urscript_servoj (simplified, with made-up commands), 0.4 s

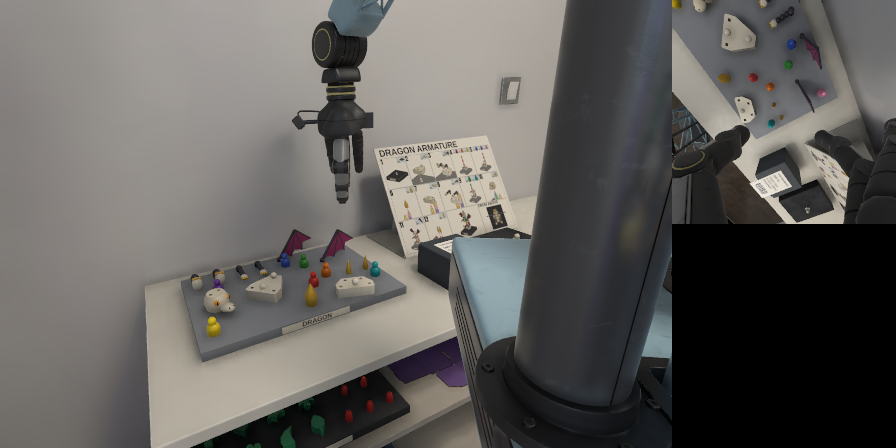R joints -31 28 12 105 -8 47 42, 543 416 218, 0 0 -100, 100 9 0, 88, tips 0 -59 176, 30 125 157, 0 53 178, -30 125 157. Torso joints 516. Camera -233 291 409, 93 17 -34, 17 -98 -4
servoj([-0.5417, 0.4916, 0.2158, 1.8362, -0.1383, 0.8278, 0.7333])
rq_move(108)
set_thumb([0.000, -0.059, 0.176])
set_index([0.030, 0.125, 0.157])
set_middle([0.000, 0.053, 0.178])
set_ring([-0.030, 0.125, 0.157])
set_torso([0.516])

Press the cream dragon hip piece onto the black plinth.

servoj([-0.7316, 0.5043, 0.0880, 1.8506, -0.0606, 0.7909, 1.3017])
rq_move(116)
set_thumb([0.000, -0.055, 0.176])
set_index([0.030, 0.125, 0.158])
set_middle([0.000, 0.050, 0.178])
set_ring([-0.030, 0.125, 0.158])
